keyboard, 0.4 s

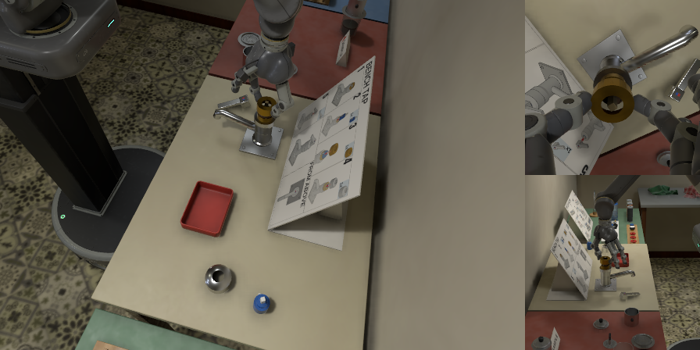R 62 627 628, 1 100 0, -65 1 76, 44, tips 0 -35 175, 30 94 176, 0 32 178, -30 94 176. Camera 786, 7 84 54, 100 -8 0

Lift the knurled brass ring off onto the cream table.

> a21 r39 s6 x15
